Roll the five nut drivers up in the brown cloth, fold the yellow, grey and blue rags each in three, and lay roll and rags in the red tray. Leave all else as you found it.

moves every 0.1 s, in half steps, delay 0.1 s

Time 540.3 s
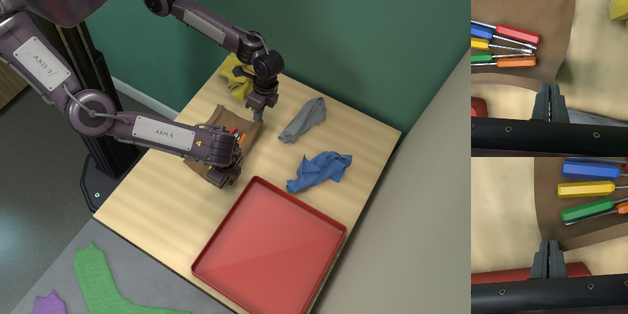C561 R500778384503600505553494584002e430675374 L524770434492599489553514584002e454700491

R504520498494500504500 L514530490
R504518500494500502500 L510528490
R504516500494500502500 L508522492
R500512500 L504516496
R498508502 L502512498
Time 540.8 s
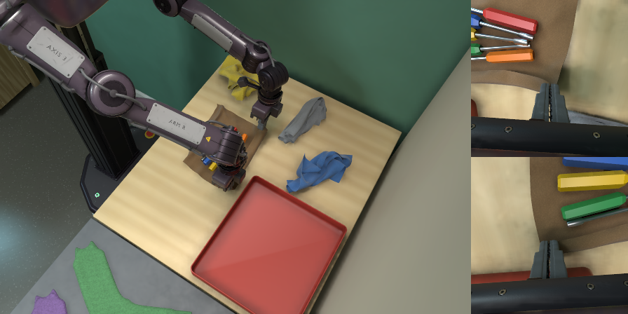C561 R502784384500600500554500584002e438673385 L527778432493599489553514584002e460698489

R496506502 L500508500
R494502502e510496522 L498504500
R492500502e502500508 L498502500
R492500502e500502504
Re500500504
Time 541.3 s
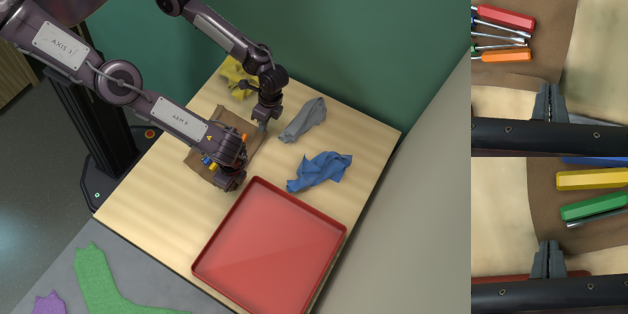C561 R502786384500600500554500584002e441672391 L528780432493599489553514584002e462698489

L498498500
hold
hold
R494496502
hold
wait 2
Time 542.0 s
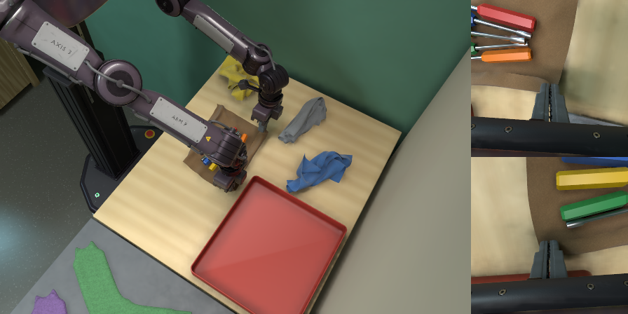C561 R502787384500600500553500585002e441672392 L528780432493599489553514584002e462698489

R494496502500500500510
R492496500500500500506
R492498500500500500513
Re492506492
R492496500
hold
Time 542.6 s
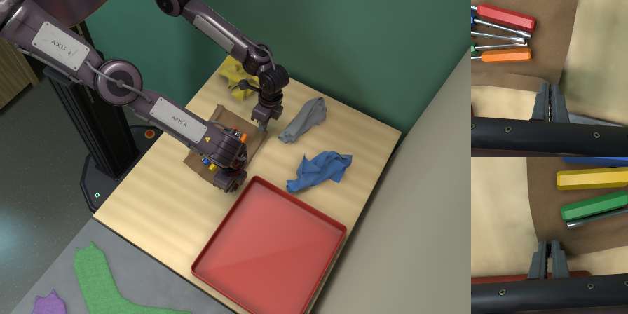C561 R502787384500600500553500585009e441673391 L528780432493599489553514584002e462698489

R492494502500500498510
hold
R492496500500500500500
R496486498500498500500
R496476500500496500503
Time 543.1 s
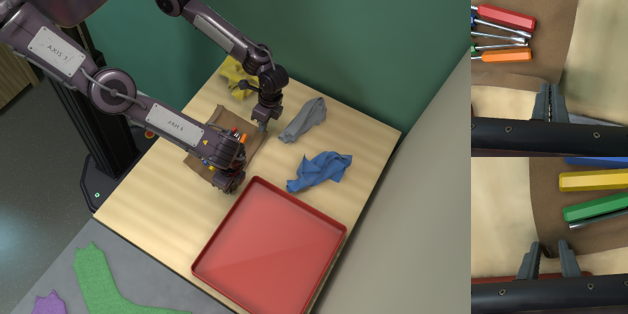C561 R502787384500600500553500585025e439674388 L528780431493599489553514584002e462698489

R490470500500494500500
R488468500500494500504
R490470500502488500500
R492474504502482498506
R492478508502476498500
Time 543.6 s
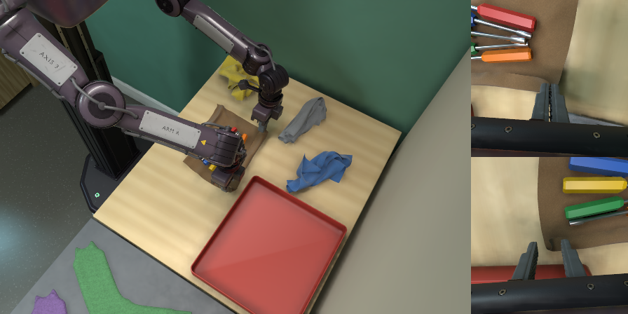C561 R501780383500600500548500588032e433675379 L528780431493599489553514584002e462698489

R488482512502472498506
R486482514502470498500
R484484516502470498506
R484484516502470498500
R482484516502470498505
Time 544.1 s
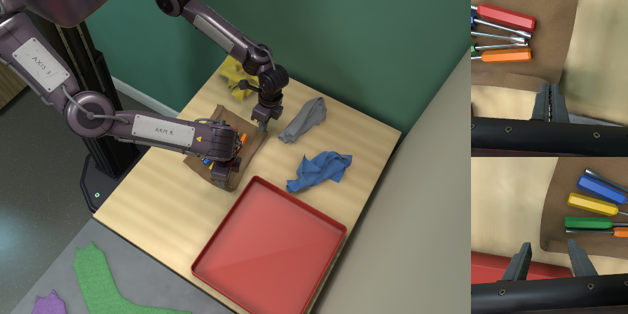C561 R498775386502600502523497597050e429675373 L528780431493599489553514584002e462698489

R484486518502470496500
R484490518502470496506
R484494518502470498500
R488494516502470498506
R490496514502470498500
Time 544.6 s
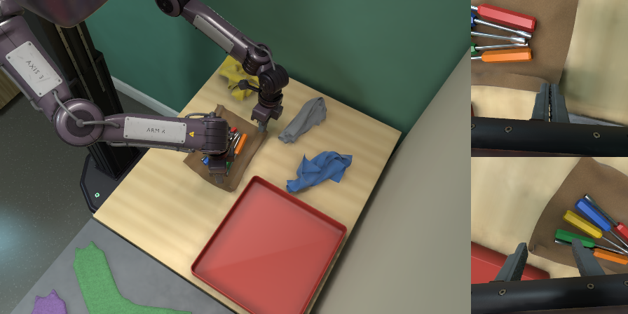C561 R495772390504600504497496600061e424675368 L528780431493599489553514584002e462698489

R490498514502470496506
R490498514500468496500
R490500514500468496505
R492500512500470496500
R492500514500470496506
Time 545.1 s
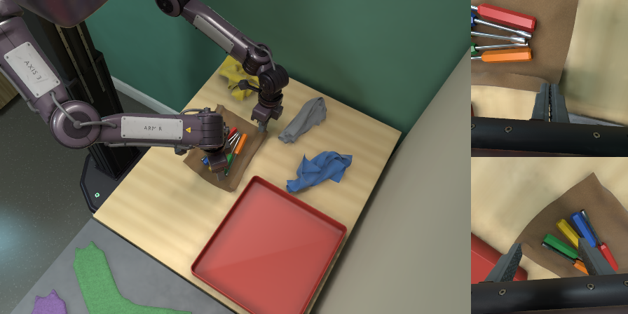C561 R492772394505600507465495594077e423674366 L528780431493599489553514584002e462698489

R492500514500470496500
R492502514500470496506
R494502512500470496500
R494502512500470496505
R494504514500470496500
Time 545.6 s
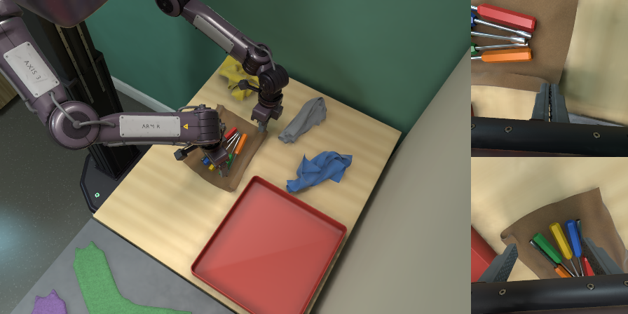C561 R491773398506599509442497581089e423673365 L528780431493599489553514584002e462698489

R494506514500470496505
R496506514500470496500
R496508512500472496500
R496506508500480496500
R496504506500486498500
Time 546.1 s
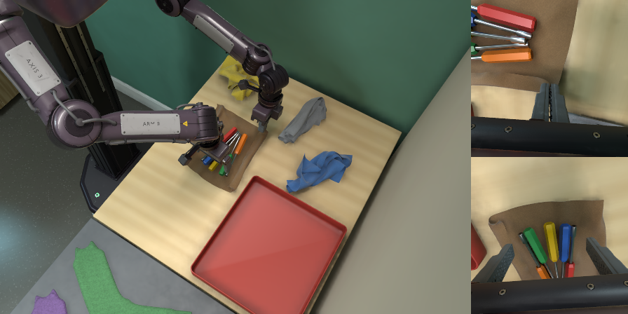C561 R490775401507599511420499559099e424673365 L528780431493599489553514584002e462698489

R496502504500492498500
R498500502500498500503
R498500500500500500500
hold
hold
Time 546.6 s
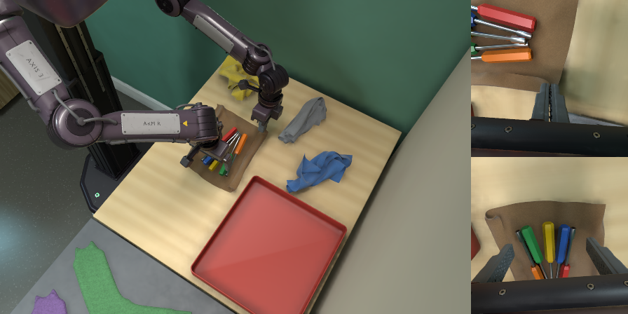C561 R490776402508599511416500554099e424673365 L528780431493599489553514584002e462698489

hold
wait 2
R500500504
R504504506498500502500
R506510510
R510512510496500502500
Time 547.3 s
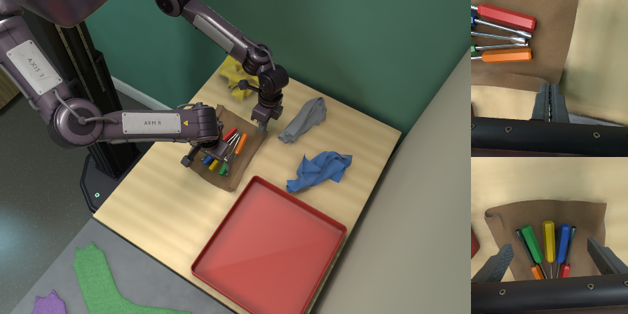C561 R490776402507599511416500554102e425673366 L528780431493599489553514584002e462698489

R510516510496500504500
R508516510496500504500
R504516506496498502500
R502514504496498502500
R500514502
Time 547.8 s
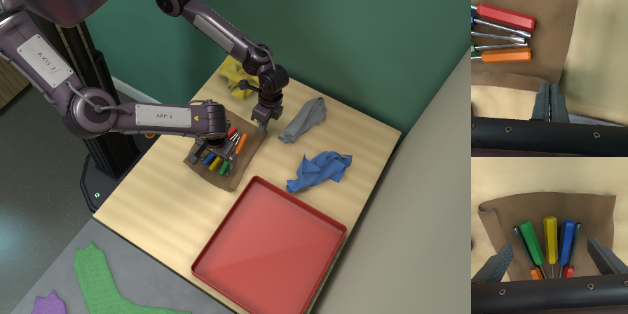C561 R493781405504600508415499553102e430674373 L528780432493599489553514584002e462698489

R498516502498500500500
R496518500
R498516500500500500497
R498510500
R498506500
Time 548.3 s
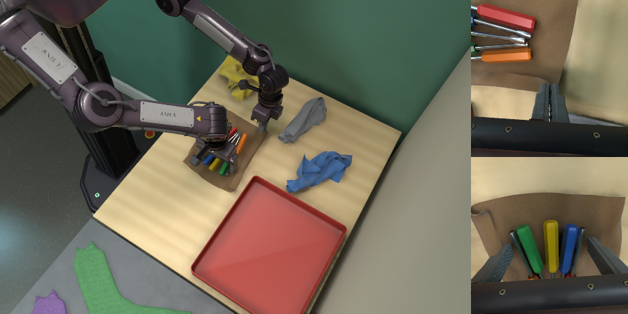C561 R493786405503600506415499553102e432676378 L528780432493599489553514584002e462698489

hold
R496500500
R496498500500500498497
hold
hold
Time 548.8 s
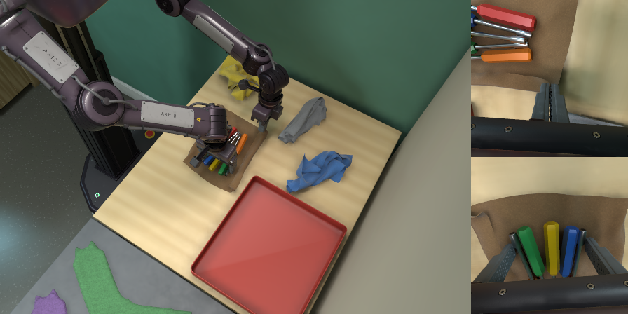C561 R493787405503600506415499553096e432676378 L528780432493599489553514584002e462698489

hold
R498498502500500500497
hold
R498498500500500500497
hold
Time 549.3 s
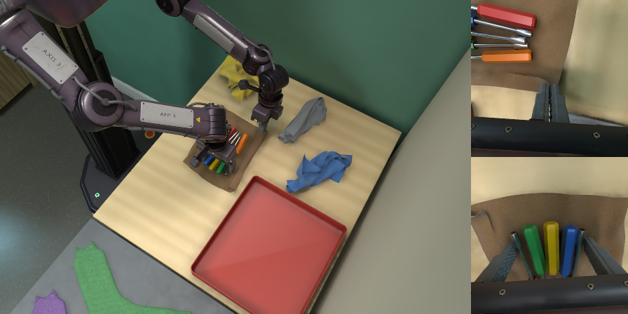C561 R493787405504600506415500553093e432676378 L528780431493599489553514584002e462698489

hold
hold
R498498500500500500497
hold
R496498502500500500497
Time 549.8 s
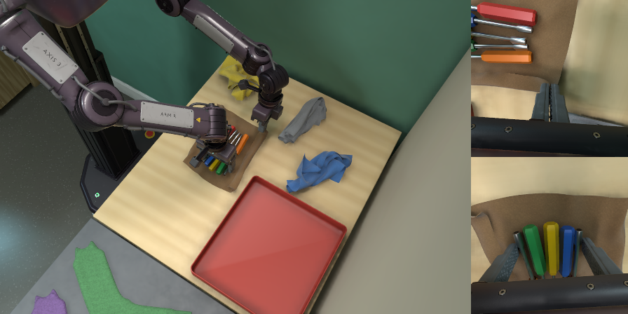C561 R493787405504600506415500553087e432676378 L528780431493599489553514584002e462698489

hold
hold
hold
R498498500500500500497
hold
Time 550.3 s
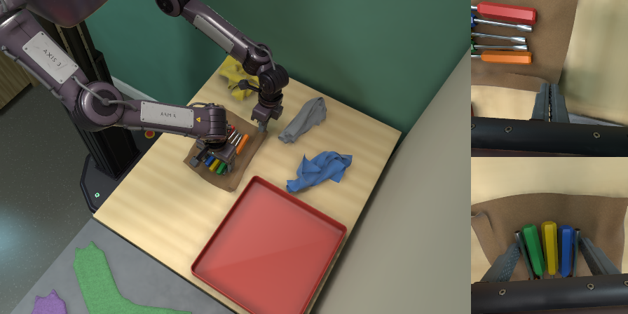C561 R493787405504600506415500553081e432676378 L528780432493599489553514584002e462698489

R498498500500500500497
hold
hold
hold
R498498500500500500497
hold
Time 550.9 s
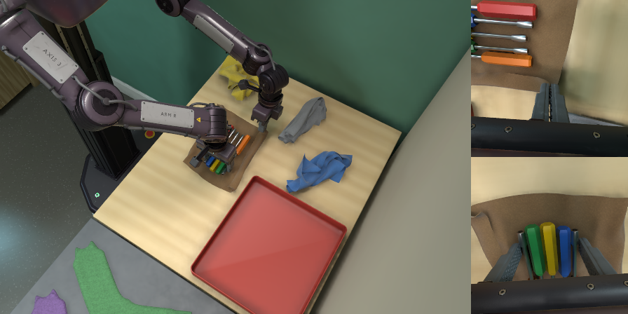C561 R493787405503600506415499553079e432676379 L528780432493599489553514584002e462698489

R498498500500500498497
hold
R496498500500500500497
hold
R498498500500500500497
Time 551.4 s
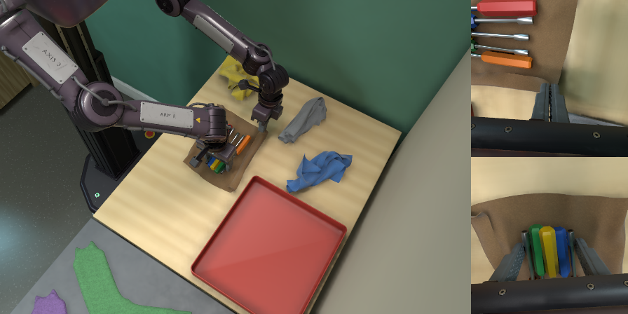C561 R493787405504600507415500553070e432676378 L528780431493599489553514584002e462698489

hold
R498498502500500500497
hold
R496498500500500500497
hold
